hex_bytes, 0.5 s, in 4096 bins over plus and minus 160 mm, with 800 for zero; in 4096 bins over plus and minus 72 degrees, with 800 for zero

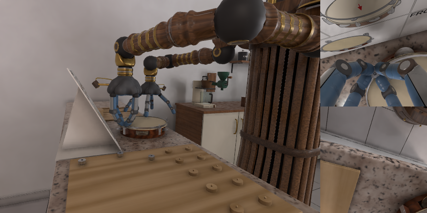R -55 211 1062, 0 100 -4, -6 -4 -100, 195, tips 0 -137 159, 138 0 162, 0 137 162, -138 0 162. L -135 182 729, -1 100 0, -79 0 61, 11, tips 0 17 178, 13 1 176, 5 -14 177, -20 -1 180. Base. Camera 1121, 1 16 99, 100 -3 0

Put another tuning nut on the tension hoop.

8008008008008008000008008008008008008007FD80C7FC8008008008007FB7D58077FF6A3E967F38788268717F882684377882F78D81381E800800800
